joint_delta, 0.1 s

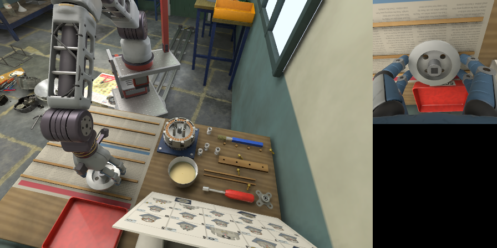R joints 26 49 78 0 53 -79, 894 -289 54, 0 0 -100, 60 80 0, 99, tips 19 -59 147, 18 57 147, -18 57 147, -18 -58 147. Torso joints 391. Camera 1223 -175 626, -56 31 -77, 43 90 5

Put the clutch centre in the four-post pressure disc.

R480462536498497516485t500507500i500488501m500488501r500512501
